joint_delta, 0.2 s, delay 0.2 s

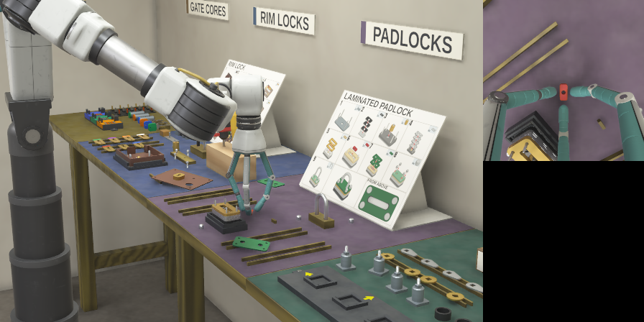R joints 52 36 -78 108 57 -89 128, 501 -109 16, 0 0 -100, 52 -85 1, 24, tips 0 -19 200, 16 9 199, -16 9 199. Torso joints 497. Base. Camera -129 -1791 628, 33 91 -26, 94 -34 -1

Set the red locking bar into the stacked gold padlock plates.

R500499500498499501500490t500506500i496498500m504497500
